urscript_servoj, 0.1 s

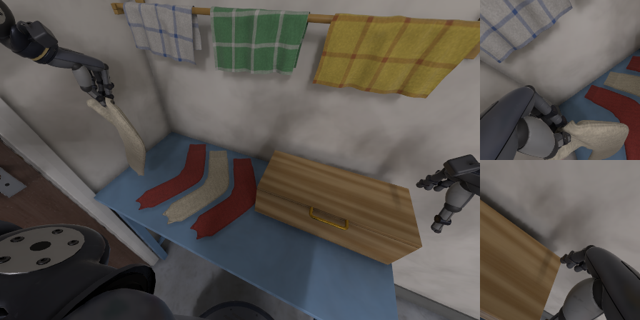R joints 69 64 -54 125 -119 88 -126, 499 -260 233, 0 0 -100, 100 0 0, 96, tips 15 -12 123, 21 106 124, 4 106 125, -13 107 122, -28 104 102. L joints 51 113 -34 101 109 -69 -2, 389 551 357, 0 0 -100, -100 -1 0, 0, tips 15 -36 124, 21 -50 126, 5 -48 125, -12 -47 122, -28 -49 109. Torso joints 634. Base. Head 25 45. Camera 124 34 588, 64 30 -71, 42 -91 0
servoj([1.2004, 1.1120, -0.9470, 2.1758, -2.0788, 1.5292, -2.2042]) # right
rq_move(0) # right
set_thumb([0.015, -0.012, 0.123]) # right
set_index([0.021, 0.106, 0.124]) # right
set_middle([0.004, 0.106, 0.125]) # right
set_ring([-0.013, 0.107, 0.122]) # right
set_little([-0.028, 0.104, 0.102]) # right
servoj([0.8981, 1.9657, -0.5942, 1.7611, 1.9007, -1.2020, -0.0317]) # left
rq_move(255) # left
set_thumb([0.015, -0.036, 0.124]) # left
set_index([0.021, -0.050, 0.126]) # left
set_middle([0.005, -0.048, 0.125]) # left
set_ring([-0.012, -0.047, 0.122]) # left
set_little([-0.028, -0.049, 0.109]) # left
set_torso([0.634])
set_base([0.000, 0.000, 0.0000])
set_head([0.4349, 0.7865])

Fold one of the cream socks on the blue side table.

servoj([1.2003, 1.1128, -0.9467, 2.1766, -2.0786, 1.5288, -2.2039]) # right
servoj([0.9220, 2.0020, -0.5877, 1.8062, 1.9236, -1.2192, -0.0061]) # left
set_thumb([0.020, -0.073, 0.106]) # left
set_index([0.018, -0.028, 0.114]) # left
set_middle([0.005, -0.039, 0.119]) # left
set_ring([-0.012, -0.048, 0.122]) # left
set_base([0.000, 0.000, 0.0003])
